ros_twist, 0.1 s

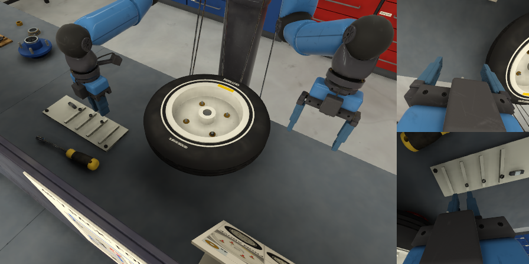R 568 -139 83, -1 0 -100, -7 -100 0, 21. L 415 420 184, 25 0 -97, 0 -100 0, 94. Base. Camera 881 382 638, -55 -32 -77, -53 85 3

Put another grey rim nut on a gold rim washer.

right_twist: {linear: {x: 0.009, y: -0.030, z: -0.093}, angular: {x: 0.00, y: 0.01, z: 0.11}}
right_gripper: {position: 0.021}
left_twist: {linear: {x: 0.000, y: 0.000, z: 0.000}, angular: {x: 0.00, y: 0.00, z: 0.00}}
left_gripper: {position: 0.094}
cmd_vel: {linear: {x: 0.000, y: 0.000}, angular: {z: 0.00}}
